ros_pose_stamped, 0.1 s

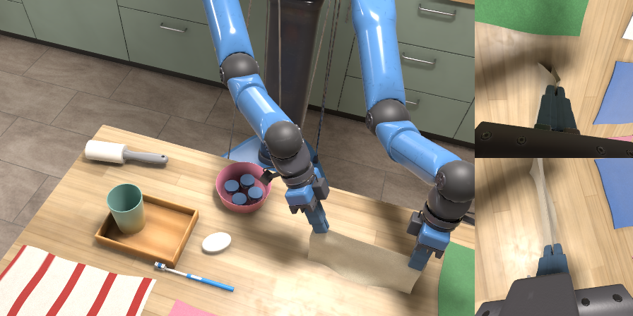R 643 261 994, 22 51 -83, 97 -8 21, 2. L 658 468 990, 21 -2 -98, 97 -8 21, 2. Camera 1213 264 1863, -61 -21 -77, -33 94 1
right_pose: {position: {x: 0.6427, y: 0.2607, z: 0.9937}, orientation: {x: -0.682, y: -0.671, z: -0.270, w: 0.109}}
right_gripper: {position: 0.0023}
left_pose: {position: {x: 0.6580, y: 0.4675, z: 0.9901}, orientation: {x: 0.730, y: 0.675, z: 0.072, w: 0.080}}
left_gripper: {position: 0.0024}

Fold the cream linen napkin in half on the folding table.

right_pose: {position: {x: 0.6494, y: 0.2601, z: 1.0111}, orientation: {x: -0.677, y: -0.674, z: -0.281, w: 0.095}}
right_gripper: {position: 0.0053}
left_pose: {position: {x: 0.6642, y: 0.4679, z: 1.0064}, orientation: {x: 0.728, y: 0.673, z: 0.084, w: 0.095}}
left_gripper: {position: 0.0057}
